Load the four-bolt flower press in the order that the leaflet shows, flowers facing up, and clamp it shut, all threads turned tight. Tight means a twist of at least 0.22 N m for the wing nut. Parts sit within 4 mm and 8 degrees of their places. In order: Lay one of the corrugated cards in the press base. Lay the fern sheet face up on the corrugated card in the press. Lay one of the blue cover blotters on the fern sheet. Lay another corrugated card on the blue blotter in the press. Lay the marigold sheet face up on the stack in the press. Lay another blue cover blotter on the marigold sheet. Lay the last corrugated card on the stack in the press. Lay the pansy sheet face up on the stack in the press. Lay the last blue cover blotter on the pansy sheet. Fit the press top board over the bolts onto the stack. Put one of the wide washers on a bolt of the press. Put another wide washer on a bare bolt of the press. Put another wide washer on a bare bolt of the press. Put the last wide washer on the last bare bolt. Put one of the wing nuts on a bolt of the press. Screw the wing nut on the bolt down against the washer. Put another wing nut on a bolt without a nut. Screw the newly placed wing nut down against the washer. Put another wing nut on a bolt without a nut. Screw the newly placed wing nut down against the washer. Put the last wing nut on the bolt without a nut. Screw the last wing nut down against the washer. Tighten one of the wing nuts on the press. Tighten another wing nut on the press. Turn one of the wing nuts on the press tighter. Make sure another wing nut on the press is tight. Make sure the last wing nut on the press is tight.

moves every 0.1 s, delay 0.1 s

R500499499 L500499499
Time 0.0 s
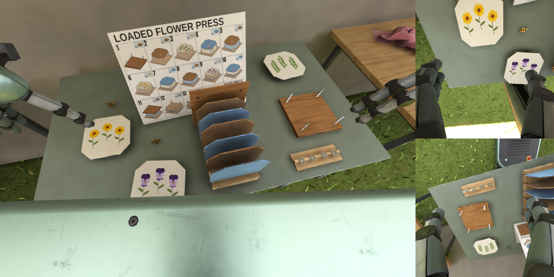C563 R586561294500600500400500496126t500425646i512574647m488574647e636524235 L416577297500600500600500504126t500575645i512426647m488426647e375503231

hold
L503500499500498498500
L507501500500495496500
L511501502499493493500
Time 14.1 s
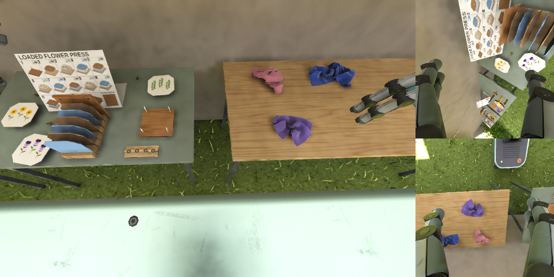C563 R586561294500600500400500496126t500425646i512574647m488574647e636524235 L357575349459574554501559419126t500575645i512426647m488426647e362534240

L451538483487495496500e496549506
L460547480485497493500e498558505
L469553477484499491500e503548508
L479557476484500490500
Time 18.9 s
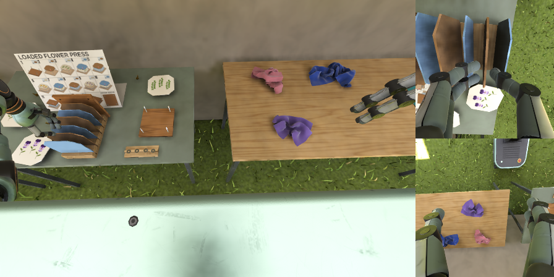C563 R586561294500600500400500496126t500425646i512574647m488574647e636524235 L339654335500600500503500400015t500517646i512485646m488485646e380593267

L501519498
L501511498
hold
L500499499
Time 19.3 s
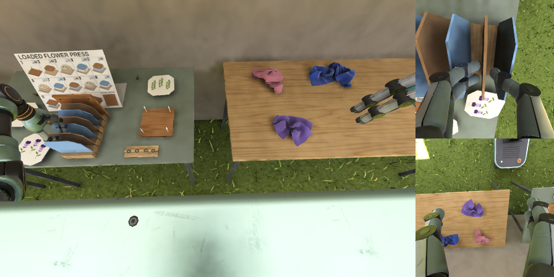C563 R586561294500600500400500496126t500425646i512574647m488574647e636524235 L340661335500600500502500400015t500517646i512485646m488485646e382595268

hold
Lt500495500i500504500m500504500
L501499499
Lt500495500i500505500m500505500
Lt500495500i500505500m500505500
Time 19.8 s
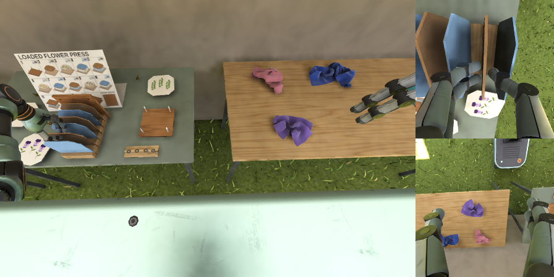C563 R586561294500600500400500496126t500425646i512574647m488574647e636524235 L340661335500600500502500400011t500514646i512486646m488486646e382595268

Lt500495500i500505500m500505500
Lt500495500i500505500m500505500
Lt500497498i500502499m500502499
Lt500492496i500506497m500505497
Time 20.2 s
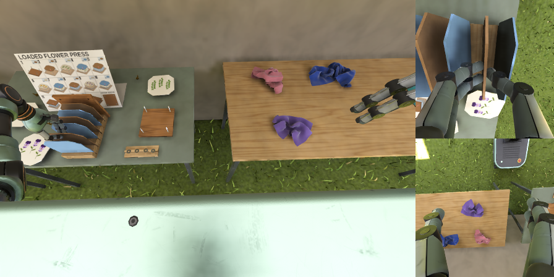C563 R586561294500600500400500496126t500425646i512574647m488574647e636524235 L340661335500600500502500400001t500509646i512491647m488491647e382595268

Lt500486493i500510495m500509495
Lt500485492i500511495m500511495
hold
Lt500486493i500511495
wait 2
L500481499
L502463499
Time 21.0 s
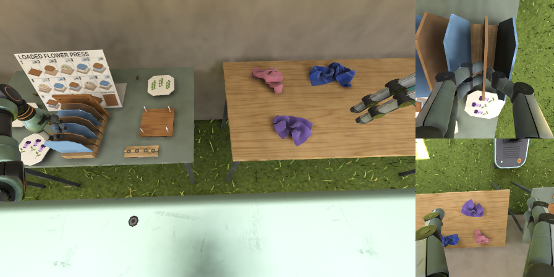C563 R586561294500600500400500496126t500425646i512574647m488574647e636524235 L340661335500600500502500400000t500508645i512492646m488492646e382595268

L514460499500500497500
L529466498500500492500
L544476499500500488500
L553484500500500485500
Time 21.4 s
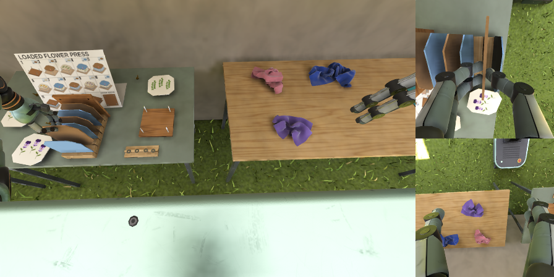C563 R586561294500600500400500496126t500425646i512574647m488574647e636524235 L348645335507600500502500400000t500508645i512492646m488492646e378592263

L559489501500500484500
L559491501501500484500
L558493504504500487500
L557497509509499492500
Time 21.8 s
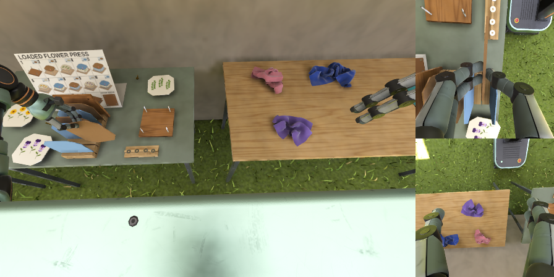C563 R586561294500600500400500496126t500425646i512574647m488574647e636524235 L371641336526596501502500400000t500508645i512492646m488492646e378595259

L556504517516497500500
L556509523522496507500
L553511526524495510500
L552512527525495511500
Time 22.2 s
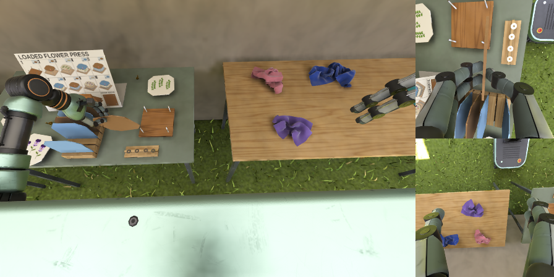C563 R586561294500600500400500496126t500425646i512574647m488574647e636524235 L395642343526594522505522403000t500508645i512492646m488492646e382602252

L549512526524496510500
L548512525524496510500
L547512525524495510500
L546512525523495510500
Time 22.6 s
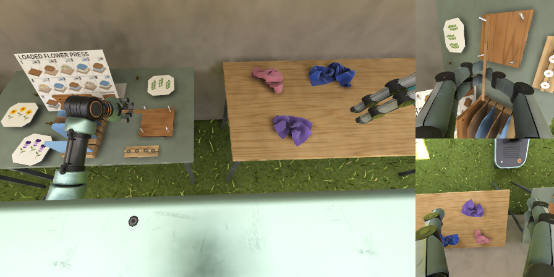C563 R586561294500600500400500496126t500425646i512574647m488574647e635523235 L419648358507580560505560420000t500508645i512492646m488492646e405621247

L534509517517497508500
L514503506508499504500
L501501500
hold
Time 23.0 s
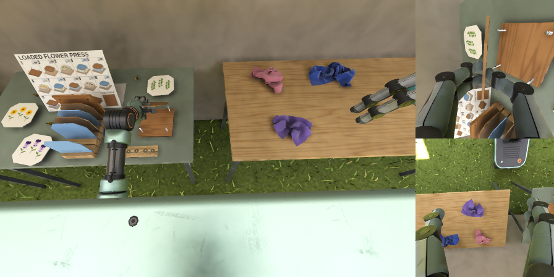C563 R586561294500600500400500496126t500425646i512574647m488574647e634523235 L430651364498567575502575434000t500508645i512492646m488492646e431629243

hold
hold
L499513501
L497528502500499501500
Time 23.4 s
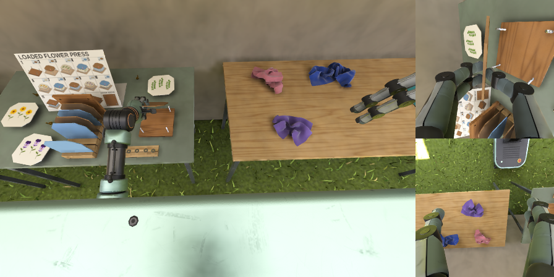C563 R586561294500600500400500496126t500425646i512574647m488574647e636524235 L430652365498566575502575434000t500508645i512492646m488492646e432629243

L497534502
L498531501
L499530497
L499530493
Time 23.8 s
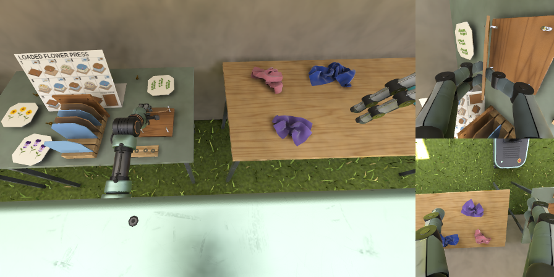C563 R586561294500600500400500496126t500425646i512574647m488574647e635524235 L429664366497567575502575433000t500508645i512492646m488492646e433629243

L499527488
L500525485
L500526485
L499525489499500500500
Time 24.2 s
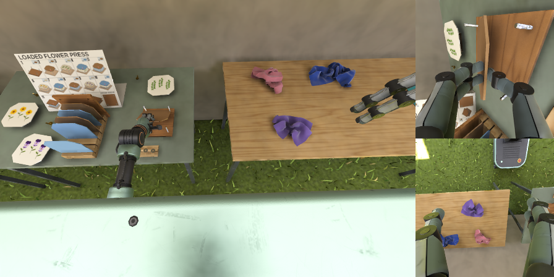C563 R586561294500600500400500496126t500425646i512574647m488574647e635524235 L429678361497566575502575434000t500508645i512492646m488492646e434630239

L499525492
L499523495
L499520497
L499516497
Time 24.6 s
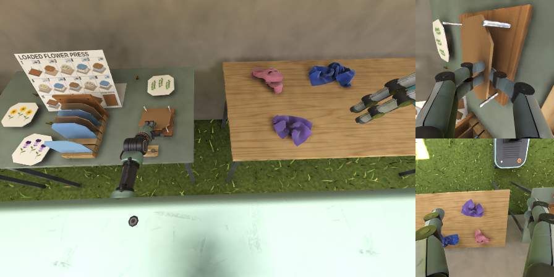C563 R586561294500600500400500496126t500425646i512574647m488574647e635523235 L429688358497567574502574433001t500511646i512493645m488493646e434630237

L500510498i500509497m500509497
hold
hold
L499501499t500485493i500507498m500507498
Lt500494498i500503499m500503499
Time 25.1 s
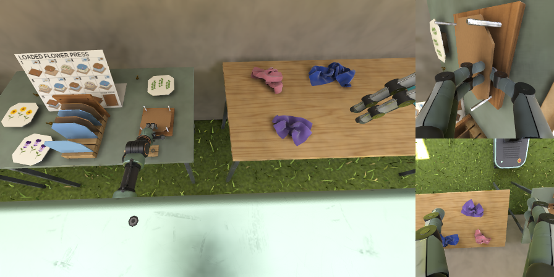C563 R586561294500600500400500496126t500425646i512574647m488574647e635523235 L429692358497566575502575434002t500512647i512492646m488492646e435630238

L499500498t500501500i500499500m500499500
L499499498t500502500i500498500m500498500
L499499494t500503499i500496500m500496500
L500498490t500503499i500495500m500495500
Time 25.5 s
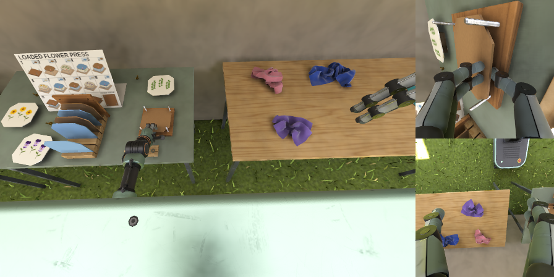C563 R586561294500600500400500496126t500425646i512574647m488574647e635523235 L429692357497567574502574433006t500514648i512491646m488491646e435630238

L500498487t500504499i500494501m500494501
L500494486t500502499i500497501m500497501
L499479487t500500499i500498501m500498501
L499464489
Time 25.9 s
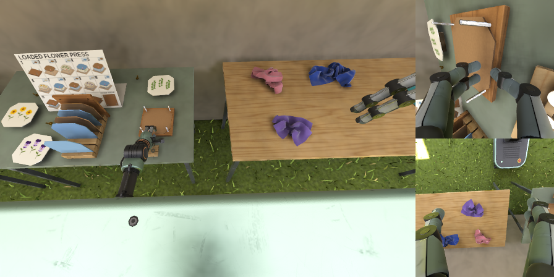C563 R586561294500600500400500496126t500425646i512574647m488574647e635524235 L429690352497567574502574433015t500518646i512486646m488486646e435630233

L500456490
L500458490t500499500
L500474494
L499491498
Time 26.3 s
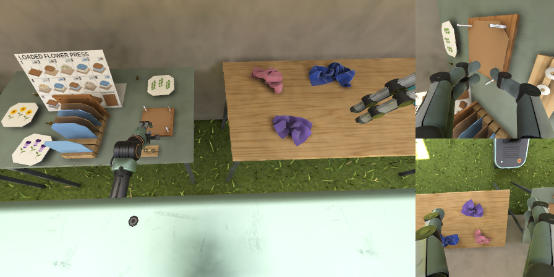C563 R586561294500600500400500496126t500425646i512574647m488574647e635523235 L429674348497567574502574433014t500517646i512485647m488485647e433629225

L499499499
hold
hold
hold
L499500499
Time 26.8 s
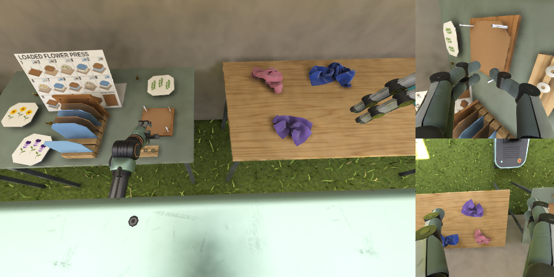C563 R586561294500600500400500496126t500425646i512574647m488574647e635523235 L429672348497567574502574433014t500516646i512485647m488485647e432629225

hold
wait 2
R498500500
R496501503501500502500
R493503507501499505500
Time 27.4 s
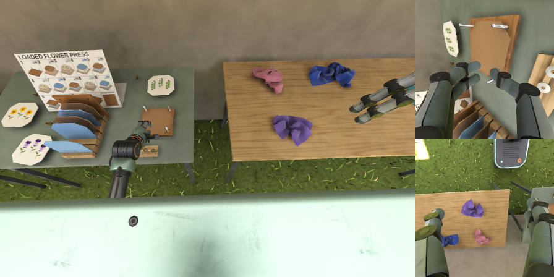C563 R586561294500600500400500496126t500425646i512574647m488574647e635522235 L429672348497567574502574433014t500516646i512485647m488485647e432629225

R490506512502499507500
R487509518503500509500
R483511522503500512500
R481513525503500514500
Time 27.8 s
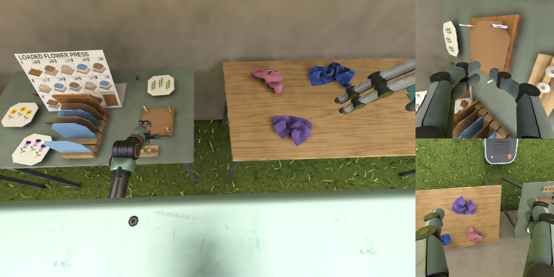C563 R581565301488599503401488496126t500425646i512574647m488574647e636525238 L429672348497567574502574433014t500516646i512485647m488485647e432629225

R478515529505501516500
R477516532506502517500
R478517534506504518500
R479518536506505519500e503523514
